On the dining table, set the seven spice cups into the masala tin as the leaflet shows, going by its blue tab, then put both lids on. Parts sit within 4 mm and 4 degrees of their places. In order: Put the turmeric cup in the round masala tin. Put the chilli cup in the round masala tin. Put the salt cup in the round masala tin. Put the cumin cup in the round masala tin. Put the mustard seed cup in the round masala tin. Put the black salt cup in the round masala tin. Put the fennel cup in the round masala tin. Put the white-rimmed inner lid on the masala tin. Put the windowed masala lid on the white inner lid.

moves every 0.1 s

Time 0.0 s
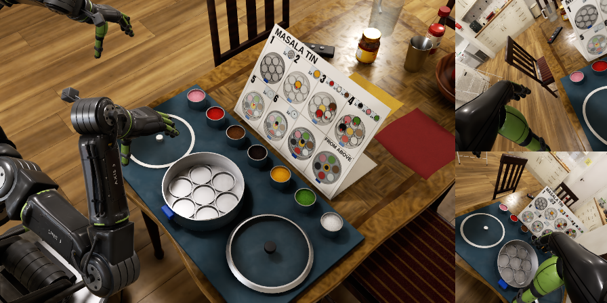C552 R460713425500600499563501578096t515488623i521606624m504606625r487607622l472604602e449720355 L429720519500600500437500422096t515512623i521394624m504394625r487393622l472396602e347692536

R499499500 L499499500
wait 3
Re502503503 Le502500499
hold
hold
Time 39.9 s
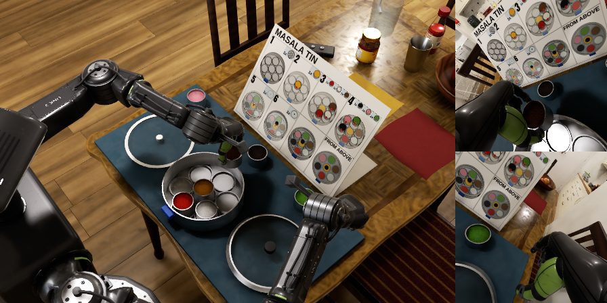C552 R571759398500600500577500563045t515506624i515588625m506544574r490540566l478539560e515723317 L508757454501600500447500415033t515487624i515421626m506455563r490458557l478459552e429714474

L494501455500482500500r500499499e525493466
L493502455500483500500e524491463
L494501462500486500500e518488467
L496500473499490500500e512487474
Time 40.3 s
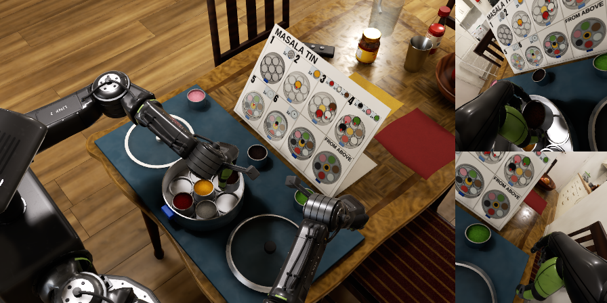C552 R571759398500600500577500563045t515506624i515588625m506544574r490540566l478539560e515723317 L506758434501600500471501404033t515487624i515421626m506455563r490458556l478458551e438710460

L497499486
hold
L498499500500500500500
hold
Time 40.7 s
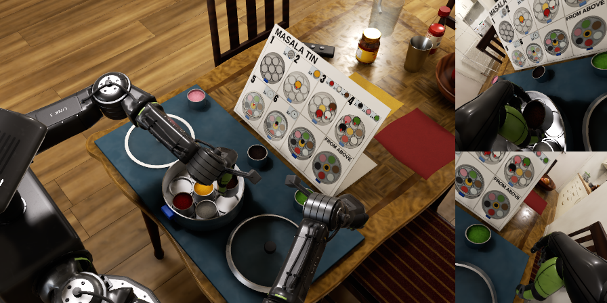C552 R571759399500600500577500563045t515506624i515588625m506544574r490540566l478539560e516723317 L505758432501600500474500404033t515487624i515421626m506455563r490458556l478458551e440708457

L499501500
L498511499500500501500
L497522498500499501500
L497527499
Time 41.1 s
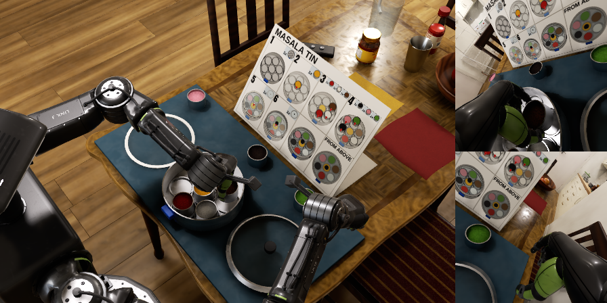C552 R571759398500600500577500563045t515506624i515588625m506544574r490540566l478539560e516723317 L505765431500600500474500403033t515487624i515421626m506455563r490458556l478458551e440711457

L497526500
L498521500
L498515500500499500500t501491499i500509499
L498507500t500497500i500503500
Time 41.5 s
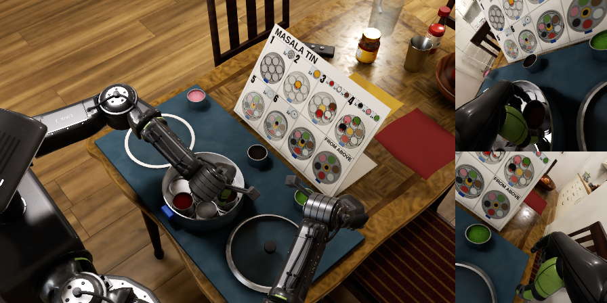C552 R571759398500600500577500563045t515506624i515588625m506544574r490540566l478539560e516723317 L504774431499600500475500403033t515487624i515421626m506455563r490458556l478458551e441717457

L499502500t500501500i500499500
L499500500t500503500i501497500
Lt500505500i500495500
Lt500505500i500494500m500501505r500500503l500501501
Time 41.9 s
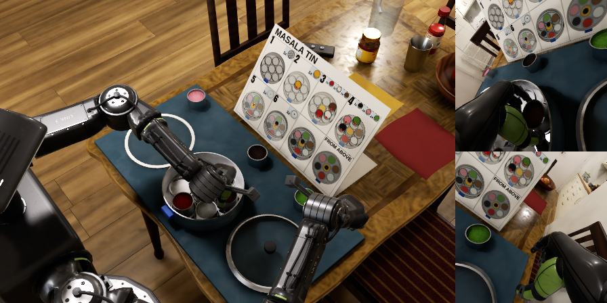C552 R571759398500600500577500563045t515506624i515588625m506544574r490540566l478539560e516723317 L505774431500600500475500403039t515491625i515417626m506455563r490458556l478458551e441718457

Lt500503500i500496500m500501506r500501504l501502506
L499497500i500499500m500500506r500502507l500501504
L499486500t500499500m500500506r500500504l500501503
R497498502 L498474502500501500500t500502500i500498500m500500505r500500503l500500502e498483501
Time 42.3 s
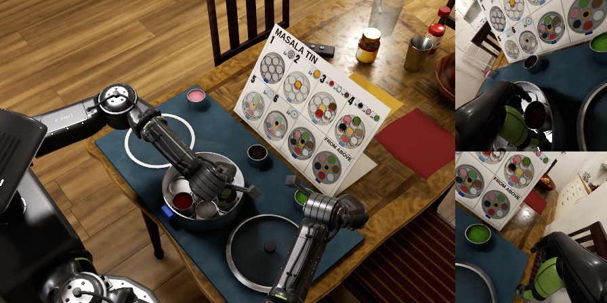C552 R571759398500600500577500563045t515506624i515588625m506544574r490540566l478539560e516723317 L505771431500600500475500403042t515492624i515414626m506456571r490459562l478460556e441716457

R491499511 L495466510500503500500m500501504r500500502
R484500522 L492465520500505500500r500500502
R476502534 L489476533500508500500m500500501r500500502l500500502
R472503540 L486488544500509500500
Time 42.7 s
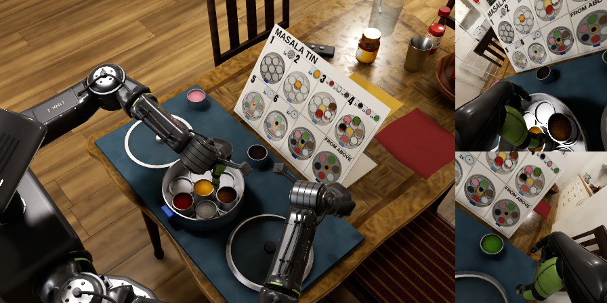C552 R563759409500600500577499564045t515506624i515588625m506544574r490540566l478539560e517723322 L501759442500600501466500406045t515494625i515412626m506457574r490459565l478460558e435708465

R470503543 L484496548499510500500r500501501l501500501e469497540
R470502543 L483497548499511500500r500501501l501500501e466498538
R469502544 L483498548500511500500e464499535
R469503543 L484498547500511500500e462500532
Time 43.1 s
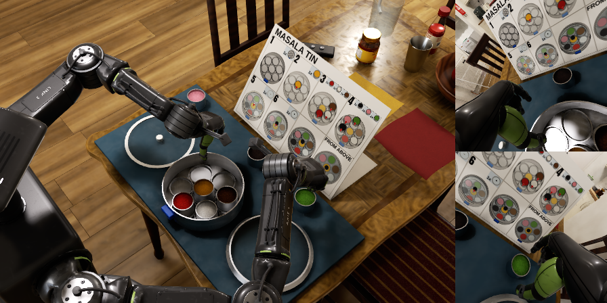C552 R551761428500600500577500563045t515506624i515588625m506544574r490540566l478539560e518724336 L494758463500600500451500413045t515495625i515412626m506456574r490460566l479460559e420708482

R469503543 L484498548500512500500e461502529
R469503544500500500500 L484498548500512499500e460504526
R469503544 L484498548500511499500e459504523
R470502543 L484498548500511500500
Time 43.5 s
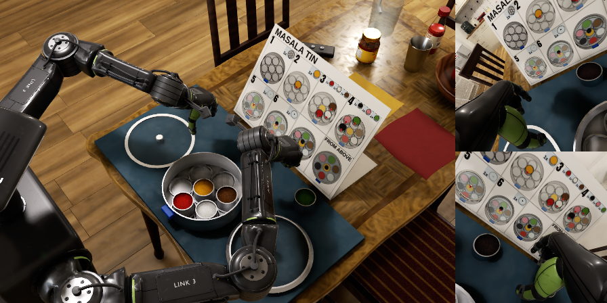C552 R538763448500600500577500563045t515506624i515588625m506544574r490540566l478539560e517724353 L488758484500600500437500422045t515495625i515412626m506456574r490460566l479460560e403709493

R471502541 L484498547500511500500
R472503539e487498540 L484498547500510500500
R477502532 L485497546500509499500
R484500522 L486498542500508499500
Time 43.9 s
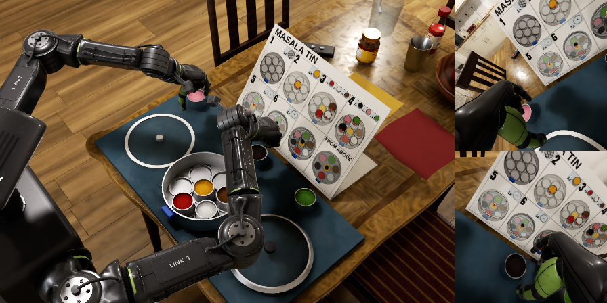C552 R527764463500600500577500563045t515506624i515588625m506544574r490540566l478539560e511723370 L481757505500600500426500433045t515495625i515412626m506456574r490460566l479460560e388711499

R492500510 L488498533500506500500
L492498523500504500500
L497498511
R500499498
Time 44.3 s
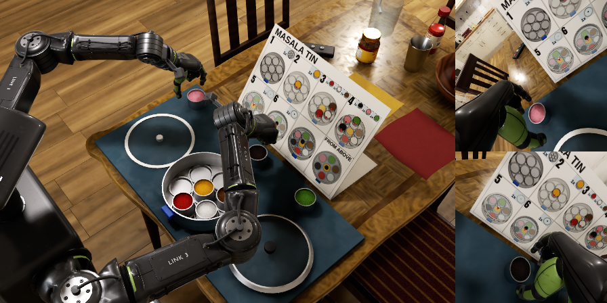C552 R526765465500600500577500563045t515506624i515588625m506544574r490540566l478539560e510723373 L478757513500600499423500436045t515495625i515412626m506456574r490460566l479460560e382713500

L500499499
L499499499
hold
L499499498500501500500
R501499498
L500498499
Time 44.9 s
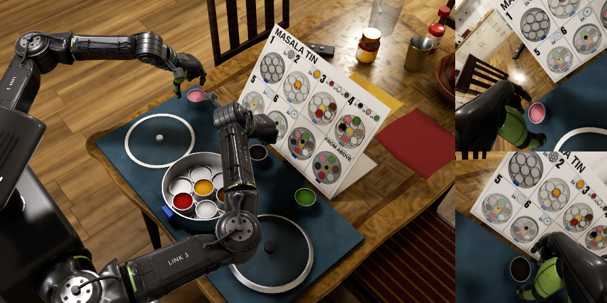C552 R526765465500600500577500563045t515506624i515588625m506544574r490540566l478539560e510723372 L478757513500600500422500437045t515495625i515412626m506456574r490460566l479460560e382713501

hold
R500499498
hold
hold
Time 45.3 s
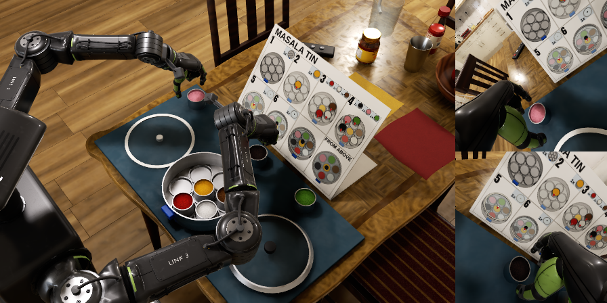C552 R526765465500600500577500563045t515506624i515588625m506544574r490540566l478539560e510723372 L478757513500600499422500437045t515495625i515412626m506456574r490460566l479460560e382713500

R501511499
R502522500
R502525500500500501500
R501520500t500505500i500495500
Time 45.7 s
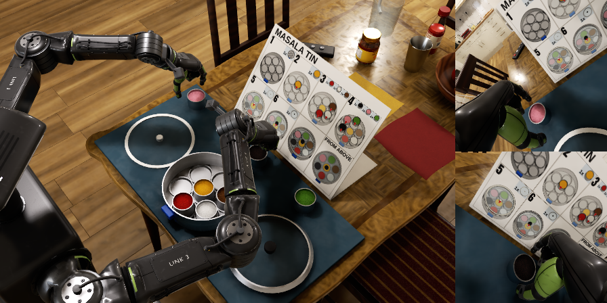C552 R527772465500600500577500563045t515506624i515588625m506544574r490540566l478539560e510727372 L478757513500600499422500437045t515495625i515412626m506456574r490460566l479460560e382713500

R500512499
R500505498i500495500
Rt500504500i500495500
R500500499t500504500i500495500
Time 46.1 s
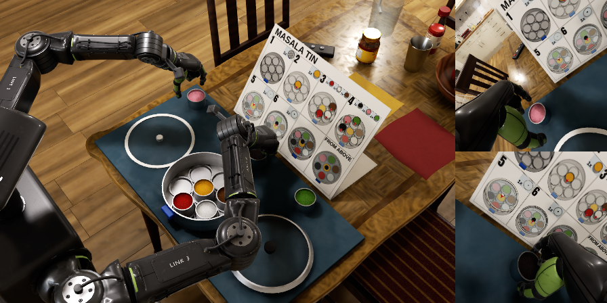C552 R527776465500600500577500564038t515510624i515583625m506544574r490540566l478539560e510729372 L478757513500600499422500437045t515495625i515412626m506456574r490460566l479460560e382713500

Ri499500500
Rt500499500i500499500
Rt500504500i500495500m500500499r500500499l501500499
Rt500509499i501489499m500500497r500500497l501500497
Rt500511499i501488499
Rt501511499m500500497r500500497l501500497
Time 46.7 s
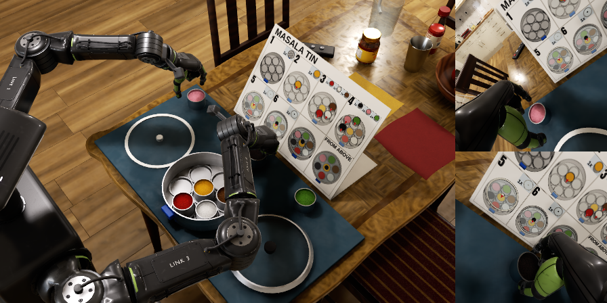C552 R527776465500600500577500564033t515513624i515579625m506544571r490540563l479539557e510730372 L478757513500600499422500437045t515495625i515412626m506456574r490460566l479460560e382713500

R499498499t501513499i501487499m500500497r500500497l501501497 L500500500
R499491499m500500497 L503506508
R499482499m500500497r500500497l500500498 L505512517501499500500
R499469498m500500497r500501497l500500498e501483502 L506514521e509505499
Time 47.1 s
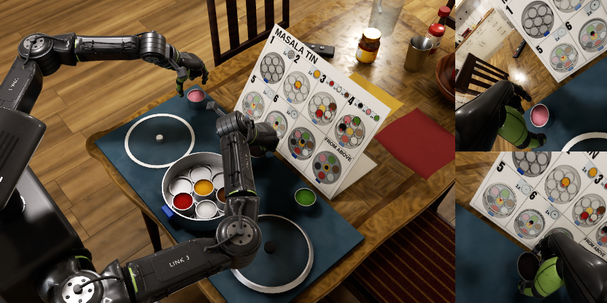C552 R527771465500600500577500564033t515513624i515578626m506544568r490540560l479540554e510728372 L480761519500600500423500436045t515495625i515412626m506456574r490460566l479460560e384715500

R496460497500499500500e502478500 L505511518e508504499
R484462491500498500500m500500497r500501498l500501498e504480496 L502505509e504501499
R470471485500498500500 L500501502e503502500
R460484481500498500500m500500497r500501498 Le502502500
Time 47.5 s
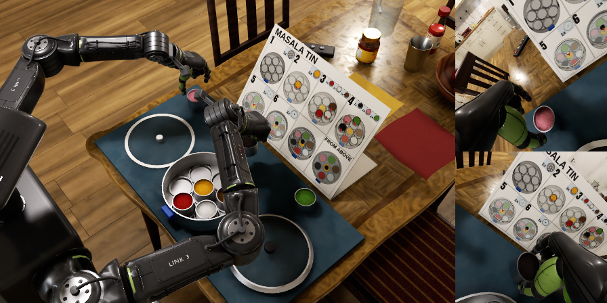C552 R520758462500600500576500565033t515513624i515578626m506544565r490541558l479540552e511720370 L481764523500600500423500436045t515495625i515412626m506456574r490460566l479460560e385716500

R455495479500497500500
R453503478499497500500m500501499r500501499l500501499
R453502478499498500500
R453503477500498501500r499501499
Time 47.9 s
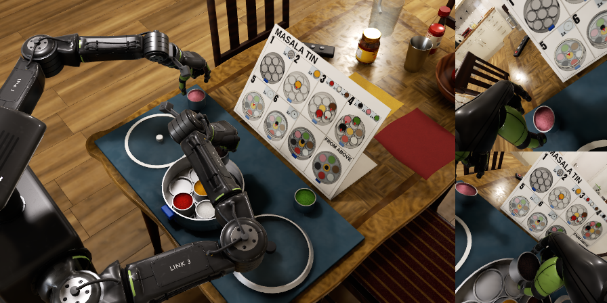C552 R498758452501600500573499568033t515513624i515578626m506545563r490542556l478541551e513720367 L481764523500600500423500436045t515495625i515412626m506456574r490460566l479460560e385716500

R453503478500497501500
R454502479e497499507
R457502481499498500500e496498510
R465502484499498500500e496500510
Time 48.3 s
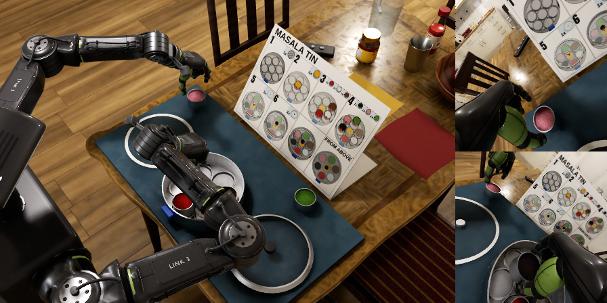C552 R479759444501600500571499571034t515513624i515578626m506545563r490542556l478542551e512720368 L481764523500600500423500436045t515495625i515412626m506456574r490460566l479460560e385716500

R475502488e497502508
R487499493e498501504
R496499497e500500501
Re500499500
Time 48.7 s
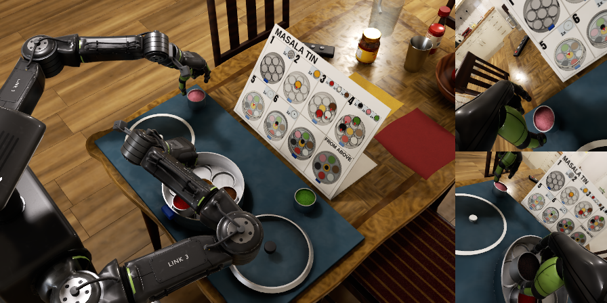C552 R475759442500600500570500571034t515513624i515578626m506545563r490542556l478542551e511721371 L481763523500600500423500436045t515495625i515412626m506456574r490460566l479460560e385716500

hold
hold
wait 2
L500498498
L501498498
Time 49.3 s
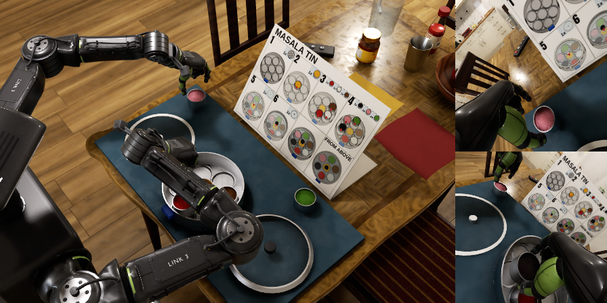C552 R475759442500600500570500571034t515513624i515578626m506545563r490542556l478542551e511720371 L481764523500600500423500436045t515495625i515412626m506456574r490460566l479460560e385716500

hold
hold
hold
R500512499 L499510498
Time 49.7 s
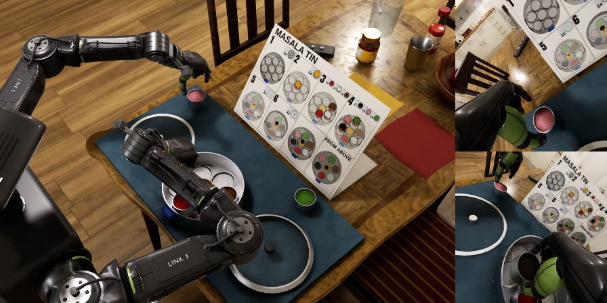C552 R475760442500600500570500571034t515513624i515578626m506545563r490542556l478542551e511720371 L481764522500600500423500436045t515495625i515412626m506456574r490460566l479460560e386716500

R500524499 L499522498
R500528499 L499525499
R501526499501501500500 L499520499t500496500i500504500
R500520498 L499511499e501503500
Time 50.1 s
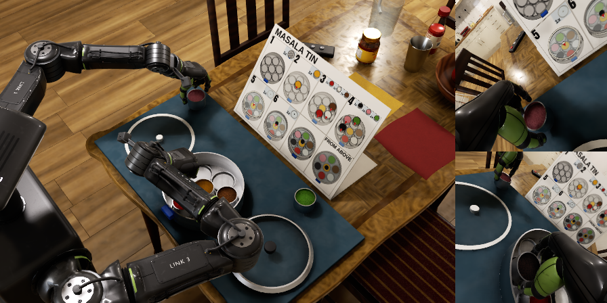C552 R475771442500600500571500571034t515513624i515578626m506545563r490542556l478542551e511727370 L481773522500600500423500436044t515494625i515413626m506456574r490460566l479460560e385721500

R500514498t500509499i501491499 L500504499t500496500i500504500e503500500
R500508499t500503500i500497500 Lt500496500i500504500e502500500
Rt500499500i500501500 Li500504500
Rt500497500i500503500 L500499499t500497500i500504500
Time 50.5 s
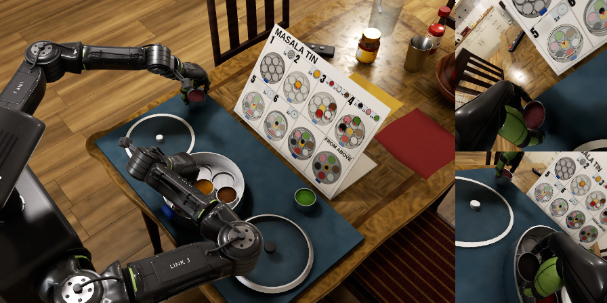C552 R475775442500600500571500570035t515512625i514579626m506545563r490542556l478542551e511730370 L481774522500600500423500436036t515489625i515419626m506456574r490460566l479460560e386721500

Rt500495500i500505500 L500500499t500497500i500505500
Rt500495500i500507500m500499505r500500503l500499504 Lt500501500i500505500
Rt500498500i500504500m500498507r500499504l500499503 Lt500498500i500503500
Rm500498508r500498507l501498506 Lt501492499i501506499m500500498r500500498l500500498
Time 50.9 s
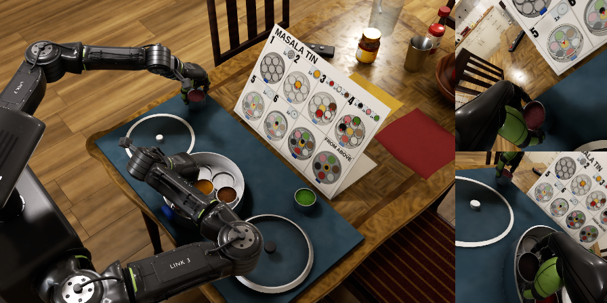C552 R475775442500600500571500570042t515507625i514586626m506543569r490542559l478541554e511730370 L481775522500600500423500436035t515489625i515421626m506456574r490460566l479460559e386721500

Rt500501500m500500506r500500504l500499503 Lt501487499i501510499m500500497r500500497
R500497498t500501500m500501504r500500504l500500503 Lm500500497l501500497
R500486498l500500502 Lt501487499i501512499m500500497r500500497
R502473498t500498500i500502500r500500502 L500497498i501513498m500500497r500500497l501499498
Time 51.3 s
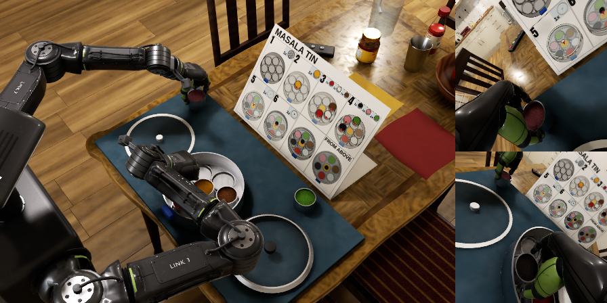C552 R475771442500600500571500570042t515508624i514586626m506544574r490541564l478540558e511729370 L481775522500600500423500436033t515487624i515422626m506456570r490460562l479460556e386721500

R514467497500498500500r500500502 L500491499m500500497l500500498
R529469494500496500500l501500501 L500482499m500500497r500500497l500500498
R542480492500495500500r500499501 L500469498500503500500
R550493490500494500500e512497458 L500460493500506500500m500500497r500499497l500499498
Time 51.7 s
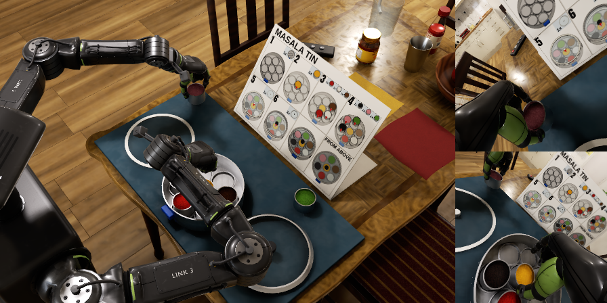C552 R489761439500600500567500575044t515506625i514587626m506544574r490541566l479539559e515723360 L481766522500600500421500439033t515487624i515422625m506456567r490460559l479460554e385718500

R553501490500493500500e510500457 L501463480500508500500
R554502490500493500500 L502471465500510500500m500500497r500499498l500499498e499486499
R554502490501494500500 L503485455500512501500e499490499
R554501490501493500500 L504494450500513500500e503494499
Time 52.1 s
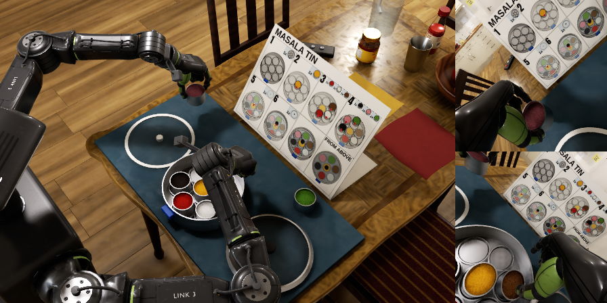C552 R512763435500600500559500581045t515506625i514587626m506544574r490540566l479539559e518723343 L482756507500600500412500452033t515487624i515422625m506456563r490459557l478459552e384713500

R553503490500493500500 L504503448500513501500m500499499r499499499l500499499e504499499
R553501491500493500500 L504501448500514500500e508498498
R553502491500493500500 L503501448499514500500
R553502491501494499500 L503501448499513500500r500498499
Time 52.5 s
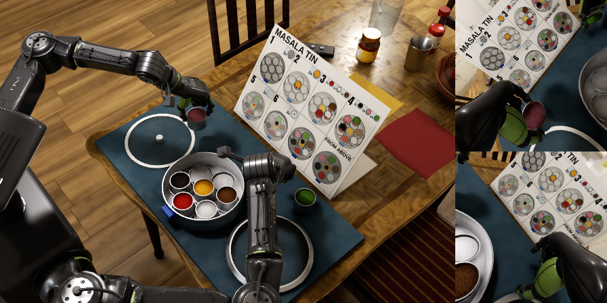C552 R533764432499600499551501586045t515506625i514587626m506544574r490540566l479539559e518725336 L484757487500600501405500469033t515487624i515422625m506455563r490458556l478458551e387712499

R552501491501494499500 L503501448499513500500
R548501491500495499500 L503501449500513500500
R538501493500496499500 L503501451500512500500
R527501495500497499500 L502500454499510500500e520498493
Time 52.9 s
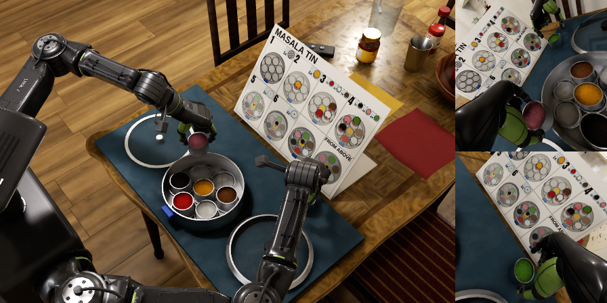C552 R555765428499600500544500590045t515506625i514587626m506544574r490540566l479539559e518726336 L486758462500600501401500489033t515487624i515422625m506455563r490457556l478458551e394712498

R514500497 L501500463499507500500e516497494
L501500474500505500500e514497494
L500500486500503500500
hold
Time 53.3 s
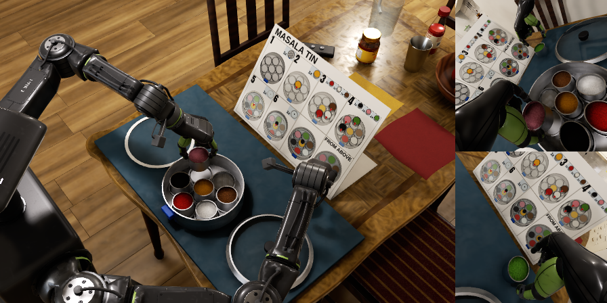C552 R557765428500600500543500590045t515506625i514587626m506544574r490540566l479539559e518726337 L487758452500600501400500495033t515487624i515422625m506455563r490457556l478458551e399711495

hold
hold
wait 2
R498498501 L498499501
L498499502
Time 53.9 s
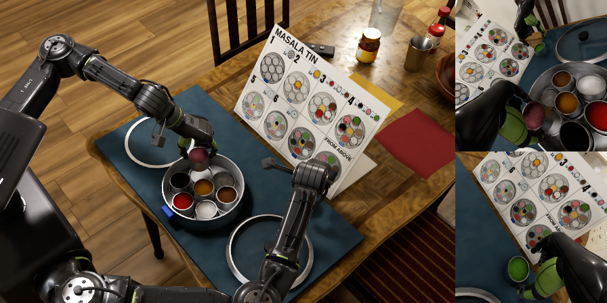C552 R557765428500600500543500590045t515506625i514587626m506544574r490540566l479539559e518726337 L487758453500600500400500495033t515487624i515422625m506455563r490457556l478458551e399711495

hold
hold
hold
R498510501 L500511500
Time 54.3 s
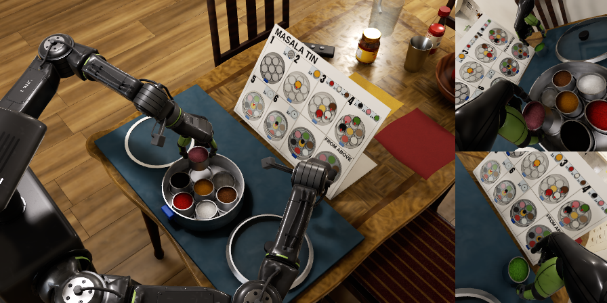C552 R557765428500600500543500590045t515506625i514587626m506544574r490540566l479539559e518726337 L487759453500600500400500495033t515487624i515422625m506455563r490457556l478458551e399711496

R497521501 L500523501
R497525501 L500528501
R498520500501500500500t500504500i500498500 L500525501500499500500
R499511499 L499519500
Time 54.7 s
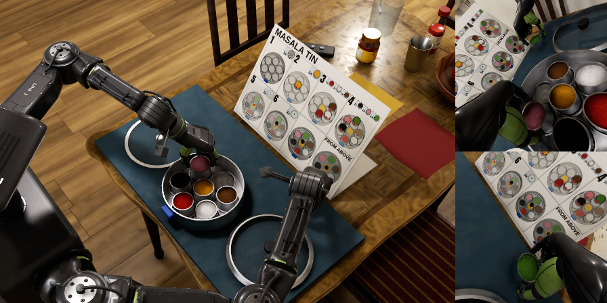C552 R556776428500600500543500590043t515507625i514586626m506544574r490540566l479539559e518730337 L487771454499600500400499495033t515487624i515422625m506455563r490457556l478458551e400718496

R499504499t500504500 L498514499t500490499i501509499
R499500500t500504500i500498500 L498508500t500497500i500503500
Ri500497500 Lt500501500i500499500
Rt500503500 Lt500503500i500497500
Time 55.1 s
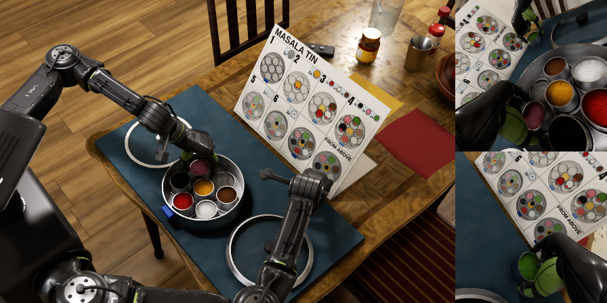C552 R557776428500600500543500590037t515512625i514584626m506544574r490540566l479539559e518731337 L487774454500600500400500495036t515489625i515421625m506455563r490457556l478458551e400720496

R499500500t500503500i500497500 Lt500505500i500495500
Rt500503500i500497500 Lt500505500i500494500m500501505r500502504l501502503
Rt500503500i500496500 Lt500502500m500501506r500501503l500501503
Rt500498500 Li500498500m500500507r500502507l501502505
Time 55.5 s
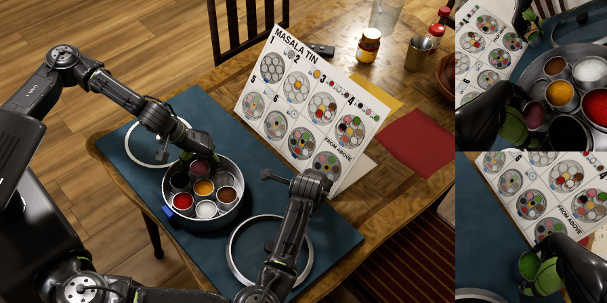C552 R557776428500600500543500590034t515513625i514581626m506544574r490540566l479539559e518731337 L487774454499600500400499495042t515493625i515415625m506456568r490458559l478459554e400720496

Rt501502500i501498500 Lt500499500m500500506r500501504l500501503
Rt501507499i501494499m500500498r500500498l500500499 L499497500t500499500m500500505r500500504
Rt501513499i501490499m500500497r500500497l501500497 L499486500r500500502l500500502
Rm500500497 L498474501t500495500i500506500m500500502r500501504l501501503e498483500
